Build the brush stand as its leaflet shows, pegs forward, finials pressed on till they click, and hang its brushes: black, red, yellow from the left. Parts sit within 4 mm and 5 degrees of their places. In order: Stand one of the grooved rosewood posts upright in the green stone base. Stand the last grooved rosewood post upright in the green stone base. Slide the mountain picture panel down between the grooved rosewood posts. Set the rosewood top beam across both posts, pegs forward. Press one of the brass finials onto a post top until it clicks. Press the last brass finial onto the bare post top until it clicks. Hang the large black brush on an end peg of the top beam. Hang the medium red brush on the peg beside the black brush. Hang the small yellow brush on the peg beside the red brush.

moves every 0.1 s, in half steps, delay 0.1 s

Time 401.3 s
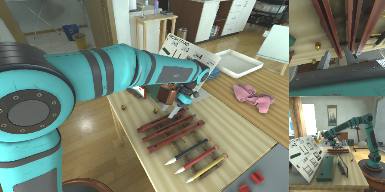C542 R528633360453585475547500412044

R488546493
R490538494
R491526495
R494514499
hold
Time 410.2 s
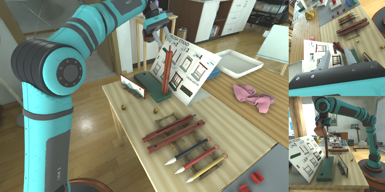C542 R528567414542572444410523462044

R519466439531534499500
R526484429528538500500
R532500426524540503500
R538510425520540505500
R543522428517542507500
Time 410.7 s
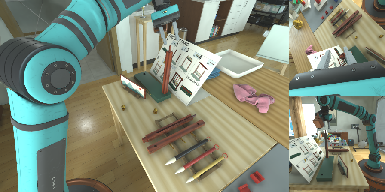C542 R534562399526584452404528497044

R544530429517542507500
R545538431514544508500
R545542431513544510500
R542548432510544511500
R541554431508544510500
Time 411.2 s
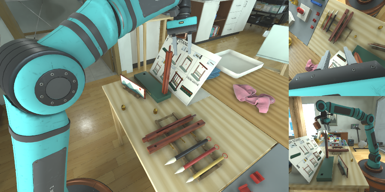C542 R544571384504590456407520532044

R539558430507544511500
R536564431507546511500
R532568433505544512500
R531572435505544512500
R529578438504544514500
